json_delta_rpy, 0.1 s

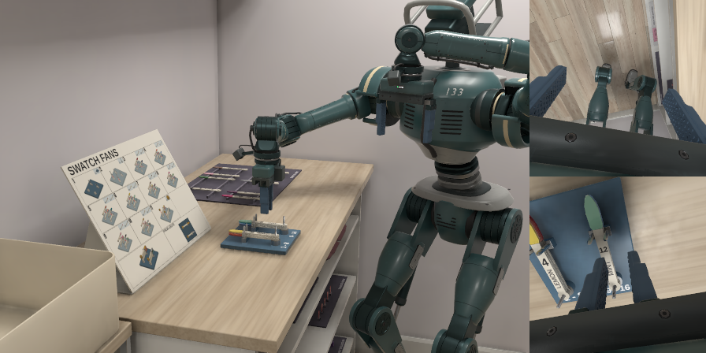R 545 -221 874, 1 0 -100, -89 -46 -1, 24. L 459 123 1106, 0 0 -100, 0 -100 0, 110. Base. Camera 1706 893 1399, -69 -67 -26, -70 72 0

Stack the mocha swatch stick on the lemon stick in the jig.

{"right": {"position": {"x": -13.4, "y": -18.2, "z": -0.4}}}
